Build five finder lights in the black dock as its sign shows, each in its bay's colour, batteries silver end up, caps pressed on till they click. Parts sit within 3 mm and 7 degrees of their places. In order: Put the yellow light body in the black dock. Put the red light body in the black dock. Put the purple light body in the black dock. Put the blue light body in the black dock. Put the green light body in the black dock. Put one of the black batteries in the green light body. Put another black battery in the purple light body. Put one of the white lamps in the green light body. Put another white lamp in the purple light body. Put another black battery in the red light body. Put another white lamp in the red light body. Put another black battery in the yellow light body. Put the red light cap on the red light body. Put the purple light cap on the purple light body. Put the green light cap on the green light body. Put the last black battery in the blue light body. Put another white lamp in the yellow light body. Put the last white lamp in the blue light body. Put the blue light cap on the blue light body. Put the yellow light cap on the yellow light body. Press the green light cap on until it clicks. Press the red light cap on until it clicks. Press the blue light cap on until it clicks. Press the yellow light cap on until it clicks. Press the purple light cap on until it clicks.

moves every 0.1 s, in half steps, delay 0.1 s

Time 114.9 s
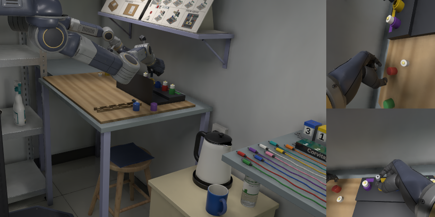C520 R495602678474571565593499537002t516534624i516558626m506545563r490542556l478542551e470572556 L460613726501590543400500503026t515482624i515425625m506456574r490460566l478461559e360546685

R498508498502500496500 L498542494
R500508496 L500532496
R498510496 L500520498
R498510496 L500510496
hold
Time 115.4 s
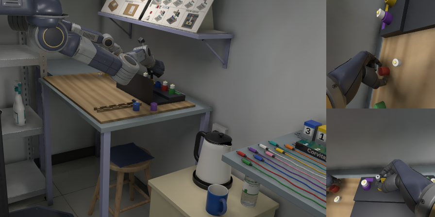C520 R495605678476571566593497537002t516534624i516558626m506545563r490542556l478542551e469573556 L460621726501591542400500503026t515482624i515425625m506456574r490460566l478461559e362550685

hold
hold
R500506496
R500514496
R498512498
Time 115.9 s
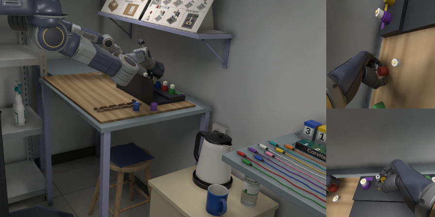C520 R495607678476571566593497537002t516534624i516558626m506545563r490542556l478542551e468574556 L460621725501591542400500503026t515482624i515425625m506456574r490460566l478461559e362550685

R498506498
hold
hold
hold
R500498496500498498500t501504499i501495499 L498498498500498500500t501496500i500504500
R500498496500496498500t501500500i500499500 L498498498500496500500
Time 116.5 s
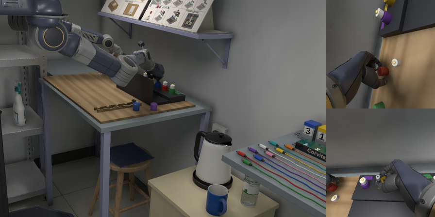C520 R495608678476571566592497538003t516534624i516559626m506545563r490542556l478542551e468574556 L460621725501591542400500503025t515481624i515426625m506456574r490460566l478461559e362550685

R500496496500498500500t500498500i500501500 L500498496t500496500i500504500
R498494496t500497500i500503500e506492502 Lt500497500i500504500
R498480494500500498500t500497500i500504500 Lt500497500i500504500
R499464488498498494500t500493500i499509500m500500502r500499502l500499501 Lt500497500i500504500
R501462476495492488500t500487500i499514499m500497504r501497503l500500503 Lt500497500i500504500
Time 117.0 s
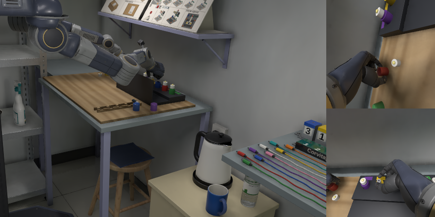C520 R495603677477573564591494540013t516528625i516566626m506545564r490541557l478541552e470572555 L460621725501591542400500502016t515476624i515432625m506456574r490460566l478461559e362550685

R500472466493486482500t499489500m500499507r500499506l501498505 Lt500497500i500504500
R500478458493482476500m500500506r500500504l500499503 Lt499500500i500501500
R501480454490478473500m500500506r500500503l501498504 Lt500496499i500505498m500500499r500500499l501499499
R501482452490478473500m500500505r500500502 Lt501491498i501509497m500500497r500500497l501499497
R499482452490478475500r500500502l501499503e524480459 Lt501489497i501510497
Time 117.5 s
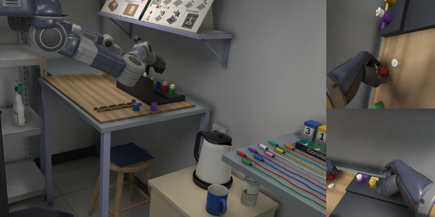C520 R496599666483582555581479555026t515518624i515576625m506543573r490540563l479539557e476571544 L460621725501591542400500502014t515475624i515434625m506456573r490460565l479461558e362550685

R499484454488478473500r500500502 Lt501489498m500500497r500500497l501500497
R499484454488478473500r500500502 Lm500500497r500500497
R499484452490478475500r500500502l500500501 Lm500500497l500500498
R499484452490478475500 Lm500500497r500500497l500500498
R499484452490478473500
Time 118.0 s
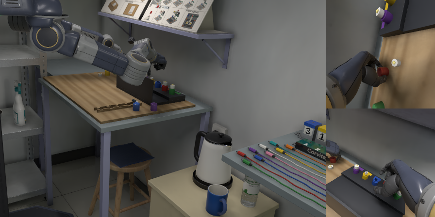C520 R496595653496590544560467573026t515518624i515576625m506543574r490540566l479539559e481566532 L460622725501591542400500502014t515474624i515434625m507456568r490460560l479461554e362550685

R499482452490478473500 Lm500500497r500499497l500499498
R499482452490478473500e516464461
R499484454488478473500 L500494498m500500497r499499498l500499498
R499484452488478475500 L500480496
R499484452490478475500 L503464490502502500500e502480502
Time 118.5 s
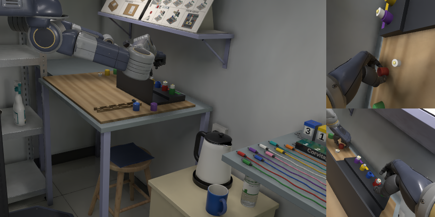C520 R497591640512593535534463587026t515518624i515576625m506543574r490540566l479539560e485557521 L460620725501591542400500502014t515474624i515434625m507456564r490459557l479459552e362550685

R499486452490478473500 L515454475m500499498r500499499l500499499e508466502
R499486452490478473500 L528450458500502500500e520460501
R499486452490480475500 L541452441
R499486452488480475500 L550456431
R499488452488478473500 L554460425
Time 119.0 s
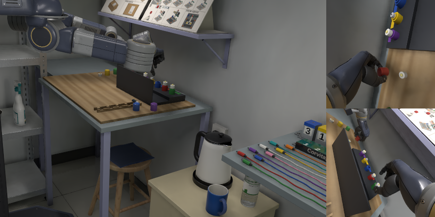C520 R498587627529591530506467594026t515518624i515576625m506543574r490540566l479539560e485548509 L468608713501591542400500503014t515474624i515434625m507455562r490458556l478458551e367540685

R499492452490478473500 L554462425e554474491
R499498452490478473500 L554466425e555474487
R499502452490478473500 L554470423e561478482
R499506452488478475500 L553478421
R499506452488480475500e488464465 L558484422
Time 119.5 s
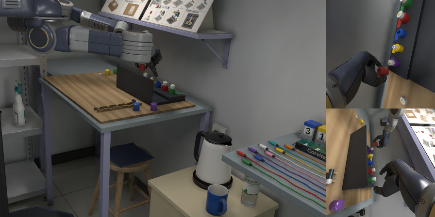C520 R499587614546584530478478595026t515518624i515576625m506543574r490540566l479539560e483539497 L484599692501591542400500503014t515474624i515434625m507455562r490458556l478458551e381533681

R499508452490478473500 L558496422
R499508452490478473500 L555500421
R499516452490478473500 L555500421e568504464
R497530454490480475500 L556498423e570500458
R498560468493486482500 L556498423e571504452
